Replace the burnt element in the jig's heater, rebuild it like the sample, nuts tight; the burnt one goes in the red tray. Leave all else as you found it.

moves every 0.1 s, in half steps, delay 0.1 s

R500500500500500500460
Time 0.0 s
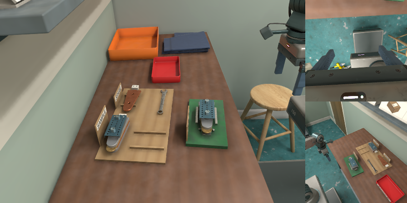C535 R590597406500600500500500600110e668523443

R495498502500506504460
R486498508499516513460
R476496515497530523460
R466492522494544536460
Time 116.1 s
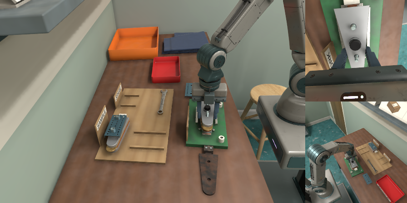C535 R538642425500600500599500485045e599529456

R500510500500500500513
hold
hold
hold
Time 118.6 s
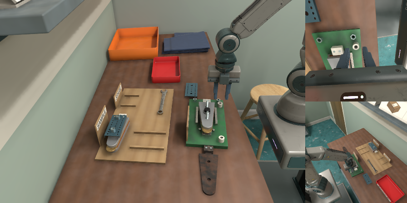C535 R555641450500600500599500484031e620524448

R500538500
R500524500
hold
R502502499
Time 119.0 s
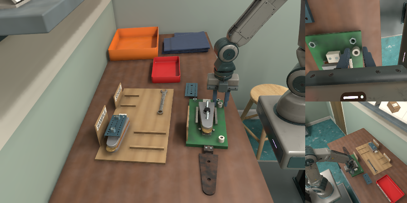C535 R555647450500600500599500484031e616524452

hold
R500500500500500500481
hold
hold
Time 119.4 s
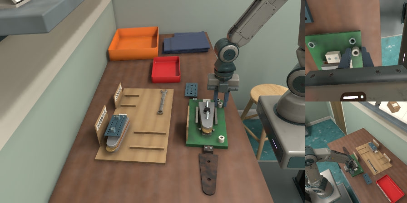C535 R556647450500600500599500484018e616524452

hold
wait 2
R500472500
R500438500
R500408500
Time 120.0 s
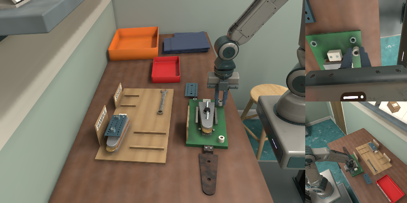C535 R555643450500600500599500484018e618524451

R495398498
R466418478500500500500
R436448456
R427482450
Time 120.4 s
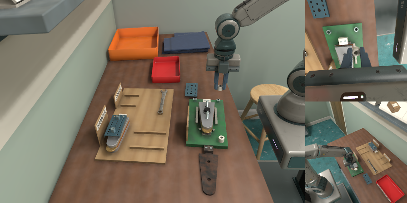C535 R551624447500600500599500484018e629523441

R438504456
R464508474
hold
hold
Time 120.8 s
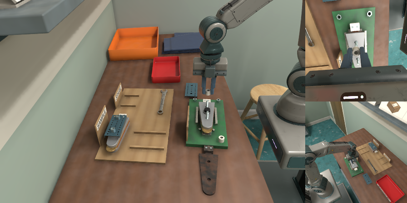C535 R540624439500600500599500484018e617524449

hold
R499522498
R501542497
R501538497
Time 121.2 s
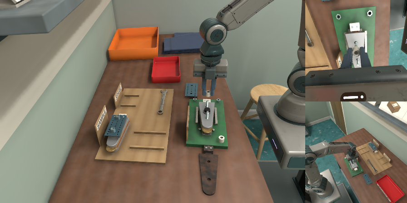C535 R540627439500600500599500484018e616524450

R502520499
R500512500
R500512500
hold
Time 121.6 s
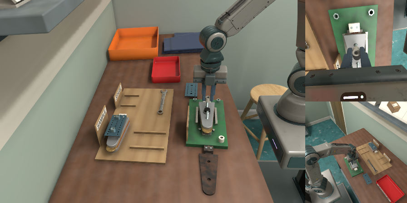C535 R540632439500600500599500484018e613525452

hold
hold
R500522500e484504518
R500542500
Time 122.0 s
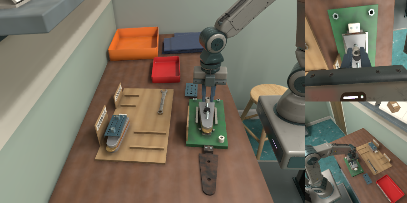C535 R540633439500600500599500484018e612525452

R500536500
R500514500500500500510
hold
hold
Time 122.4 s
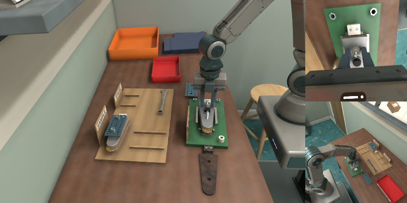C535 R541639439500600500599500484028e608526456

hold
hold
hold
R500470500
R502442495
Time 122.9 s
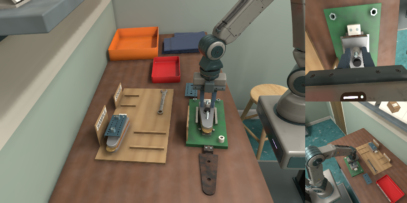C535 R541638439500600500599500484028e608526456

R508442468
R510460439500500500503
R511480418
R513492408
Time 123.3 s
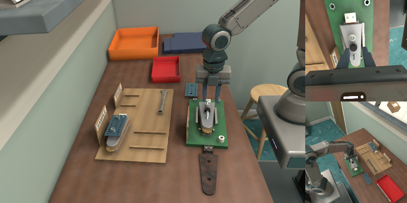C535 R542627428500600501599500484031e615524449

R515500403
R515504403
R514516410
R511532423
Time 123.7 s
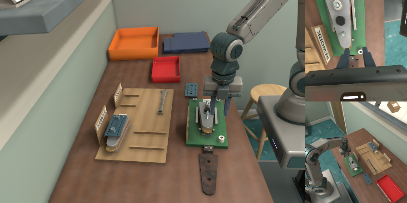C535 R545628410500600501599500484031e612525449

R507544453
R503546483e457514511
R502530499e474508512
Re491502504
